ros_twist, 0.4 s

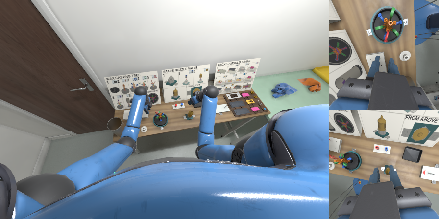R 511 -283 218, 39 15 -91, 35 -94 0, 30. L 539 43 131, -3 -6 -100, -91 41 0, 27. Base. Camera 97 -12 875, 50 -9 -86, -17 -99 0

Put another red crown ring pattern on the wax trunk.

right_twist: {linear: {x: 0.000, y: 0.000, z: 0.000}, angular: {x: 0.00, y: 0.00, z: 0.00}}
right_gripper: {position: 0.030}
left_twist: {linear: {x: 0.064, y: 0.260, z: -0.069}, angular: {x: 1.00, y: -0.29, z: 0.60}}
left_gripper: {position: 0.027}
cmd_vel: {linear: {x: 0.000, y: 0.000}, angular: {z: 0.000}}
